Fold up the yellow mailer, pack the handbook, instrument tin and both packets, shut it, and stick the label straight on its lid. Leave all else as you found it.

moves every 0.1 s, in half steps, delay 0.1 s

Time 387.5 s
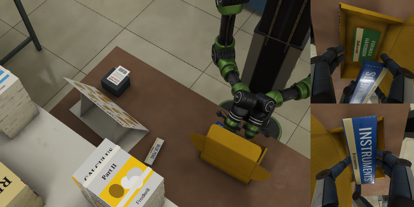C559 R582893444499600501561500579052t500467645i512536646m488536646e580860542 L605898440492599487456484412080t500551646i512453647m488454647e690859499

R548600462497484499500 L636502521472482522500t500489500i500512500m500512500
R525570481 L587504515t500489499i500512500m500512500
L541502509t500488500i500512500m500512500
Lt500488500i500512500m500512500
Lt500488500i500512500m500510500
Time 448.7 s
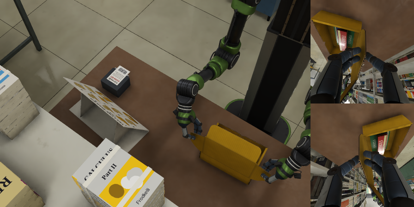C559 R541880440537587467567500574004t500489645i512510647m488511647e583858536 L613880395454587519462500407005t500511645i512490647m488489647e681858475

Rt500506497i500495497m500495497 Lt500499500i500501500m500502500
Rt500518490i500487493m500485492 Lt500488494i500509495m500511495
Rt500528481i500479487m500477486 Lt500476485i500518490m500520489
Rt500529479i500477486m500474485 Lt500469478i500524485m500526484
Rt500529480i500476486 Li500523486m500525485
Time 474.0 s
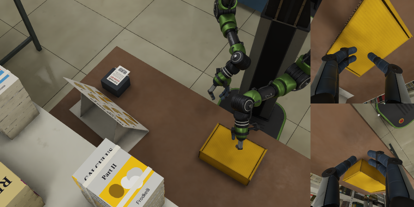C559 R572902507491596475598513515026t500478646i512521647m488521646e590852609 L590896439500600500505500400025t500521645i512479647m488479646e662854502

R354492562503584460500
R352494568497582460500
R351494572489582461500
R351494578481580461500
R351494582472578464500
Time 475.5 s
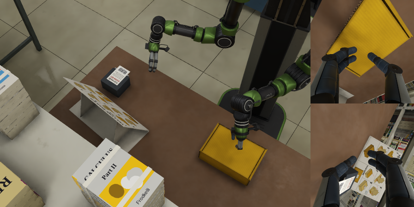C559 R487900552484552416517418446026t500478646i512521647m488521646e584860572 L590896439500600500505500400025t500521645i512479647m488479646e662854502

R378494596424570497500
R380494594424570497500
R407494576440556496500
R445496548
hold
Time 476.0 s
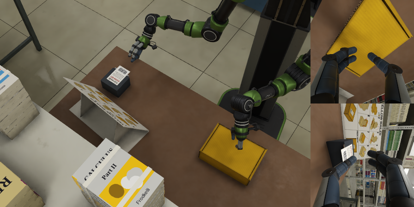C559 R462898570445508417499400491026t500478646i512521647m488521646e570857580 L590896439500600500505500400025t500521645i512479647m488479646e662854502

R496498506496506500500
hold
hold
R500524496
R496552494
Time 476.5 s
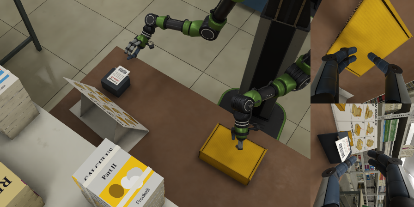C559 R459898573439503421498400498026t500478646i512521647m488521646e568856582 L590896439500600500505500400025t500521645i512479647m488479646e662854502

R495574492
R493580490
R487576483500502500500
R478566471
R467546456
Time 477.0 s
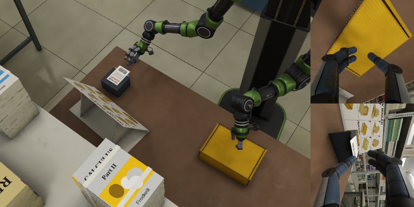C559 R457910571439503420498400498026t500478646i512521647m488521646e562854584 L590896439500600500505499400025t500521645i512479647m488479646e662854502

R460526447
R469510456
hold
hold
hold
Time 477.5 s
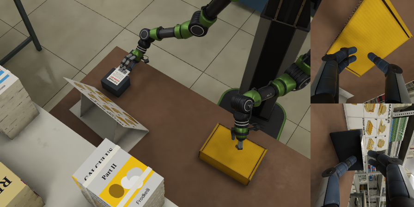C559 R451917563439503421498400498026t500478646i512521647m488521646e554851583 L590896439500600500505500400025t500521645i512479647m488479646e662854502

hold
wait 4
R502496500
hold
hold
hold
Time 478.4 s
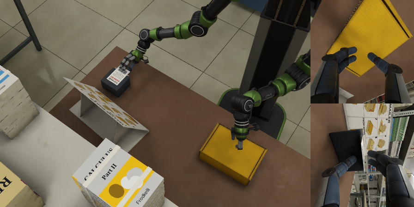C559 R450917563439503421498400498026t500478646i512521647m488521646e554851583 L590896439500600500505499400025t500521645i512479647m488479646e662854502

Rt500504500i500495500m500496500
Rt500505500i500494500
Rt500505500i500494500m500496500
Rt500505500i500494500m500495500
Rt500505500i500494500
Rt500505500i500494500m500495500
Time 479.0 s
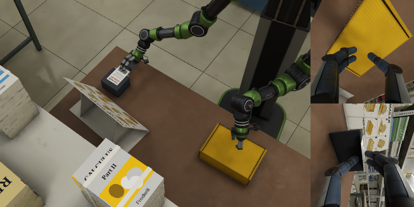C559 R450917563439503421498400498013t500484646i512513647m488516646e554851583 L590896439500600500505499400025t500521645i512479647m488479646e662854502

Rt500505500i500494500m500495500
Rt500505500i500494500m500495500
Rt500505500i500499499m500495500
Rt500505500m500495500
Rt500504500m500495500
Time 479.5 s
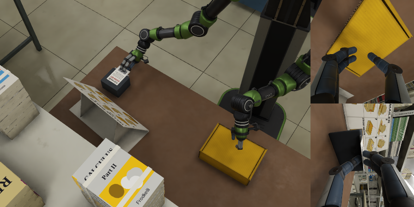C559 R450917563439503421498400498000t500492646i512509647m488509647e554851583 L590896439500600500505499400025t500521645i512479647m488479646e662854502

Rt500503498i500495498m500497498
Rt500514492i500485494m500488494
Rt500525483i500477488m500479488
Rt500530478i500473485m500475486
hold
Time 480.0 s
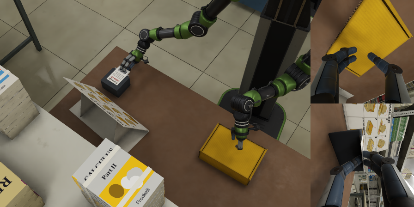C559 R450917562439503421498400498000t500495644i512507646m488507646e554851583 L590896439500600500505500400025t500521645i512479647m488479646e662854502

Rt500528481i500474486
R506492506 L502498500500496502500
R513458515t500527482 L502498498505478512500
R524418524m500477487 L502496494510456523500
R537380514502504500500t500528481 L503494492516434535500
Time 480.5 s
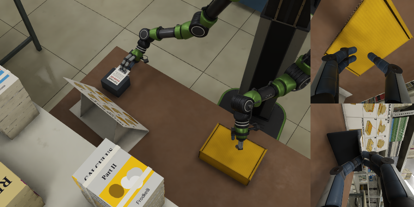C559 R451914563439503421497400498000t500495644i512506646m488507646e555851583 L590896439498600501511501401025t500521645i512479647m488479646e662854502

R551366485502510500500 L505494492519422541500
R558374440504514498500 L503494492519416541500
R562392402504518496500 L501494490519414541500
R564416375504520496500 L497494490521412539500
R567436361504520496500 L497494492521412539500
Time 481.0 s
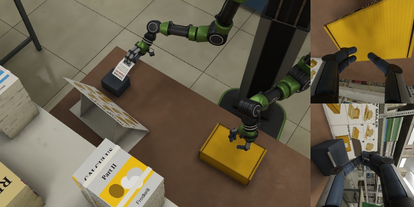C559 R460892555433507426495400495000t500495644i512506646m488507646e577859575 L589895437469595503557521421025t500521645i512479647m488479646e664854500

R570452353504518496500 L499494492521412537500
R572462353504514496500 L500494494521410537500
R578472352506512494500 L500492494520410535500
R583480356506510494500 L498490494522408533500
R589488360506508494500 L498490494524408530500
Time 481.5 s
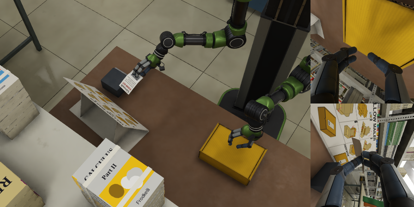C559 R473884527425513435490401492000t500495644i512506646m488507646e598860571 L588893435448585490583548470025t500521645i512479647m488479646e667855501

R595494365504506496500 L498490494524408528500
R604498371504504498500 L498490494526408526500
R614500378 L496490494526408524500
R621502388500498500500 L496488494527408520500
R627504395498496502500 L495486492527408518500
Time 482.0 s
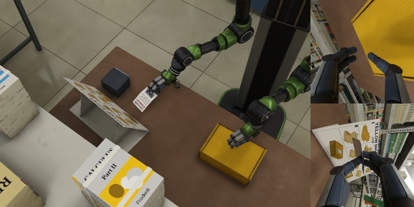C559 R493883500423518439486402489000t500495644i512506646m488507646e606859578 L587891434446578468572563530025t500521645i512479647m488479646e668856501

R634508403498492502500 L496486494529408518500
R638510409498488502500t500527482i500475485 L496486494531408516500
R641512414498486500500 L496484494533408514500
R643512418498484500500 L495482492535408512500
R645514422500484500500 L495482492537408510500
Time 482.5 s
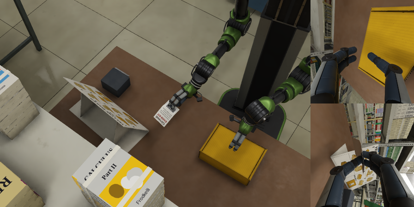C559 R519885481426516435488401489000t500495644i512506646m488507646e605858588 L586889432462581454530557576025t500521645i512479647m488479646e666854499

R647516426500482498500 L495482492539410509500
R649516428500482498500 L495482492539410507500
R650516430500482498500 L497480492541410507500
R650516432502482498500 L498480494542410505500
R650516434502482498500 L497480492544412505500
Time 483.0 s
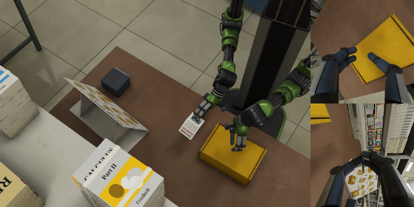C559 R548888466434517427489401488000t500495644i512506646m488507646e596858591 L585886430485591460473535590025t500521645i512479647m488479646e661851493

R652516436504482498500 L497480492544412505500
R652516436504484498500 L499480490546412505500
R654518438504486498500 L499478490546414503500
R652516440504486496500i500474484 L499480492548414503500
R621512454 L500484494538434501500
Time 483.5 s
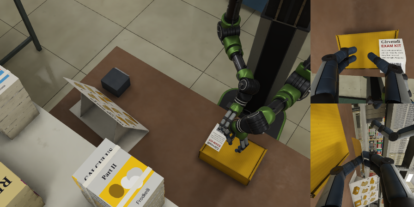C559 R578892453442519421489402485000t500495644i512506646m488507646e590860580 L584882428499599486424509565025t500521645i512479647m488479646e657847486

R576506471 L500490498524458502500
hold
Rt500526483
hold
hold
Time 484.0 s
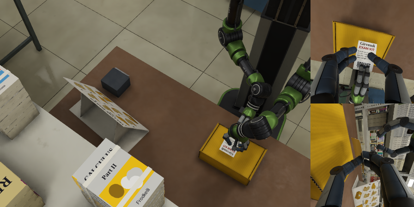C559 R591893448445520419488402483000t500495644i512506646m488507646e592860572 L584881428500600500411500545025t500521645i512479647m488479646e656845482

hold
hold
R500500502
L502498502
R498500502
hold
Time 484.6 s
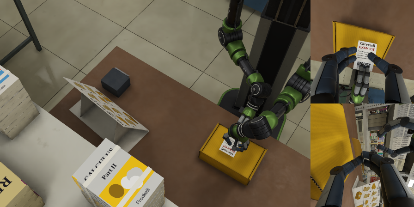C559 R590893448445520419488402483000t500495644i512506646m488507646e592860572 L584881428500600500411500545025t500521645i512479647m488479646e657845483

hold
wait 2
E509501
E531504
E561508
E594513
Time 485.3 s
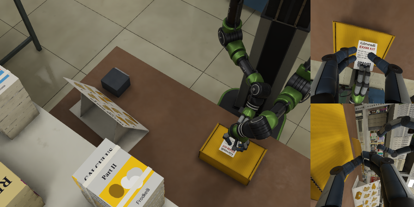C559 R590893448445520419488402483000t500495644i512506646m488507646e592860572 L584881428500600500411500545025t500521645i512479647m488479646e657845483

E623517
Ri500473483 E644521
E656522
E657522
E648521
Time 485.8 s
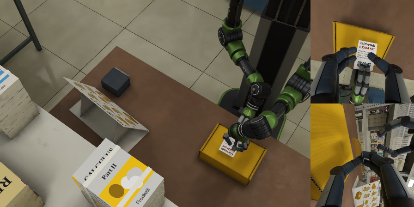C559 R590893448445520419488402483000t500495644i512506646m488507646e592860572 L584881428500600500411500545025t500521645i512479647m488479646e657845483

E628518
E601515
E566510
hold
hold
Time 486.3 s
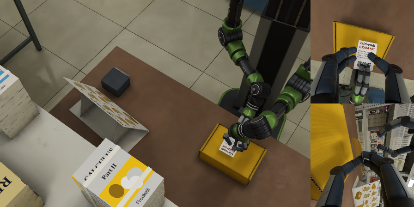C559 R590893448445520419488402483000t500495644i512506646m488507646e592860572 L584881428500600500411500545025t500521645i512479647m488479646e657845483

hold
hold
Rt500525484
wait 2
R503508503505498496500 L497508503500502500500
R504520505512498492500 L493524504500506500500
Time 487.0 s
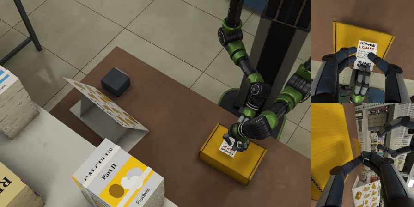C559 R590893448445521419488402483000t500495644i512505646m488507646e592860572 L584881428500600500411500545025t500521645i512479647m488479646e657845483

R502534506523500485500 L488540508500508500500
R501544504530500481500 L484548509500510500500
R501548502533500478500 L484550509500510500500
R502546501533500478500 L484550509500510500500
R503542503531500478500 L484552509498510501500
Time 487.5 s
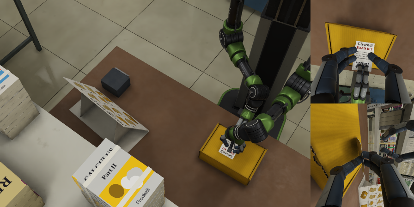C559 R590901448449539424478408467000t500495644i512505646m488507646e593860569 L582889429500600500414500550025t500521645i512479647m488479646e656845483

R504536505528500481500 L484552509498512501500
R504528505521500486500 L488542508
hold
Ri500472482
hold
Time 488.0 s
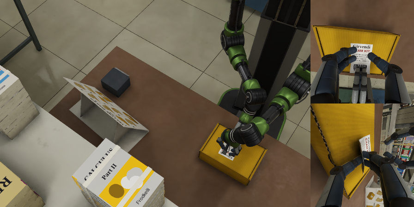C559 R591908449453555431469417454000t500495644i512505646m488507646e594860564 L579897430500600500417501555025t500521645i512479647m488479646e654844483

hold
L501502504
R499498498500502500500 L509520516
R499500496500504500500 L519542528
R498500494500506500500 L525556536
R498500492500506500500 L525558535
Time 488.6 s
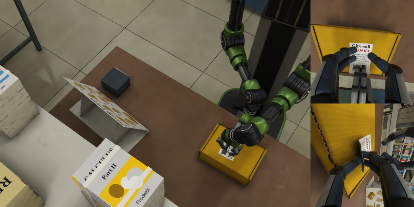C559 R591908449453556432468417454000t500495644i512505646m488507646e594860563 L580900432500600500417500555025t500521645i512479647m488479646e655845484

L518550526
L511542518
L507534510
L504526505
L501524504
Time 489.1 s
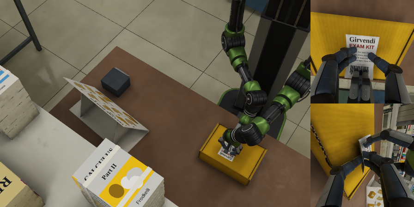C559 R590908448451556433467417455000t500495644i512505645m488507646e594860562 L583910437500600499417500555025t500521645i512479647m488479646e659849488

L503526503t500501501m500500501
R502496501 L503526503t500502501
hold
hold
Lm500499501
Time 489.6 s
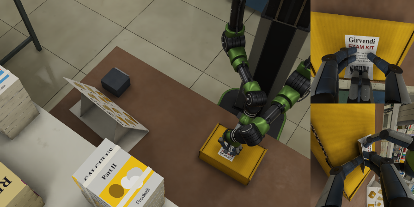C559 R590909447451556433467417455000t500495644i512505645m488506646e594860561 L583910437500600500417500555024t500520644i512479646m488479646e658848488

Lt500498500i500503499m500501500
Lt500495499i500505499m500504500
Rt500519489i500478487m500483491 Lt500493498i500507498m500506499
Rt500507497i500492496m500494497 Lt500492498i500506498m500507499
Rt500499500i500501500m500501500 L505522503500500500500t500497499i500503499m500504500
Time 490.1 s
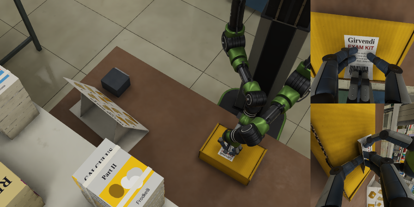C559 R590909447451556433467417454000t500495644i512505646m488506646e594860561 L582911437500600500417500555021t500519644i512482645m488479645e658848488

Rt500498500i500502500m500502500 Lt500499501
Rt500498500i500503500m500503500 Lt500500501i500499501
Rt500498499i500505500m500505500 Lt500502502i500498502m500499502
Rt500489499i500513500m500512500 Lt500503502i500497502
Rt500487500i500512501m500511501 Lt500504502i500496502m500498502
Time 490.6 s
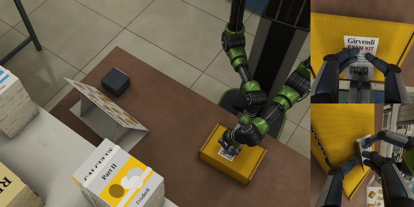C559 R590908448451556433467417455003t500489645i512508646m488510646e594860561 L582911437499600499417500555013t500515642i512485644m488483644e658848488

Rt500487500 Lt500505502
Rt500490500i500505501 Li500495502m500497502
Rt500491500 Lt500506502
R503502503m500501500
R503500503t500494501 Li500494502m500496502
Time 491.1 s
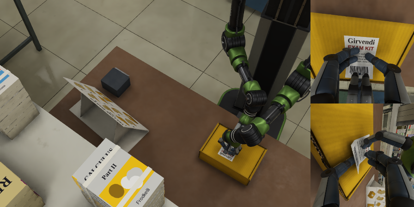C559 R590907447452556433467417455026t500477644i512520647m488520647e594860561 L582911437499600499417500555013t500515643i512486644m488483644e658848488

R503498503
R503496503
R502496501
R501494502t500497501
R501492502t500498501 Lt500506503
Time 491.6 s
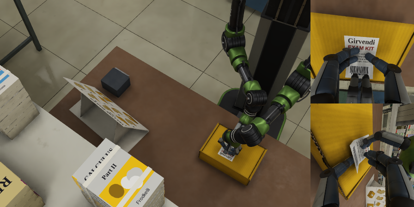C559 R590907447451556433467417455029t500475645i512521647m488521647e594860561 L582911436499600499417500555013t500515642i512486644m488483644e658848488

R500492500t500499501
Rt500501501
Rt500503500
Rt500504500
hold
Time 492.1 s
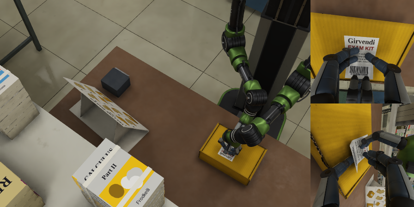C559 R590906447451556433467417455030t500474646i512521647m488521647e594860561 L582911437499600499417500555014t500515643i512485644m488483644e658848488

Rt500504499
hold
Rt500503499
R504498505
R504498507
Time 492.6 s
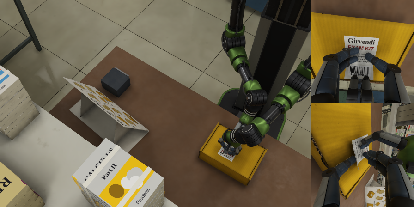C559 R590906447451556433467417455027t500477646i512521647m488521647e594860561 L582911437499600499417500555014t500515643i512485644m488483644e658848488

R507498510t500503499
R508498512
R510498514
R510496514
R511496516500500500500t500505498
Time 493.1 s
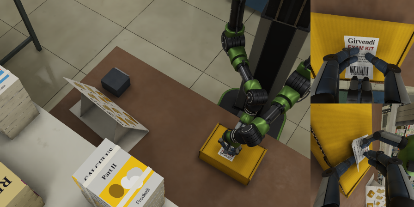C559 R591906448451556433467417455027t500476646i512521647m488521647e594860562 L582911436499600500417499555014t500515643i512485644m488483644e658848488

R513496515
R514494519
R516494518t500505497
R517492522t500505497
R519492524
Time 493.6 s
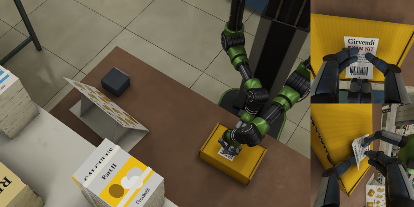C559 R592906450451555433468416455027t500477646i512521647m488521647e594860564 L582911437499600500417500555015t500515643i512484644m488482644e659849488

R520492527t500505497
R522492527 L504522501
R519492524
hold
Rt500503500
